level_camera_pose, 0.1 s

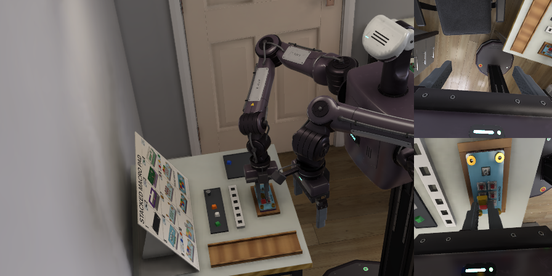R 58 1476 1412, 2 99 -17, 99 0 12, 15. L 154 1089 992, 0 100 0, -33 0 94, 110. Base. Camera 1532, -6 65 76, 100 9 0
R514869603502599483599500512015 L539772498500600500467500594110 B500500500

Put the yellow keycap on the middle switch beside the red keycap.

R514870603502599483599500512015
